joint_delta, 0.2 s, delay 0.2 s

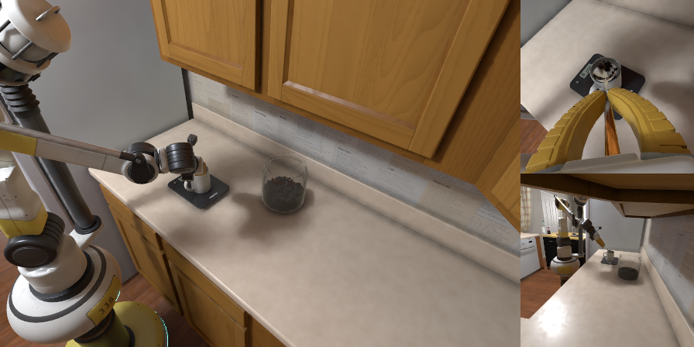R joints -30 4 118 42 83 100, 346 377 179, -22 63 -74, 95 31 -2, 1. Torso joints 79. Camera 758 -355 859, -18 75 -64, 97 25 2

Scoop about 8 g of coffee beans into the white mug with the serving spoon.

R403506391344499682499
